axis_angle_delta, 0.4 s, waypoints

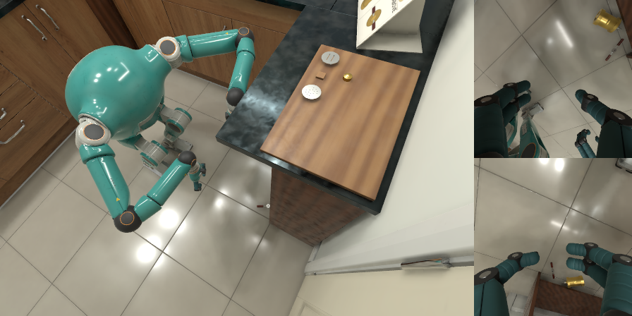R 461 -106 332, 0 0 -100, -43 90 0, 36, tips 0 -27 130, 12 26 131, -12 26 130. L 493 174 436, -15 -2 -99, 78 -62 -10, 70, tips 0 44 145, 12 -43 146, -12 -43 146. Base. Camera 926 -323 1407, -31 33 -89, 86 51 -11

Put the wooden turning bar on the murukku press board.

right position: 1.5 2.2 -9.7; rotation: -0.09 -0.28 0.96 1.7; gripper: 3.7; thumb: 0.0 0.0 0.0; index: 0.0 0.0 0.0; middle: 0.0 0.0 0.0
left position: 0.1 0.8 -7.1; rotation: 0.06 0.17 -0.98 25.6; gripper: 7.0; thumb: 0.0 0.0 0.0; index: 0.0 -0.1 0.0; middle: 0.0 0.0 0.0
base: 0.0 0.0 0.0
